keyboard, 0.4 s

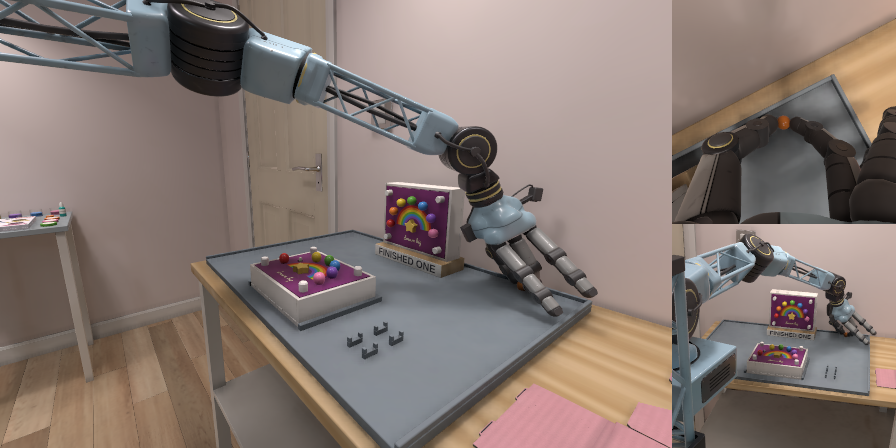R 360 240 586, 47 88 3, 10 -2 -100, 15, tips 0 -20 176, 30 125 157, 0 18 179, -30 125 157. Camera 280, 0 22 98, 100 1 0

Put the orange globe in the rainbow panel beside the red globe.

> r2 s1 x15 thumb 0 -1 -1 index 0 -8 7 middle 0 -1 -2 ring 0 -5 5
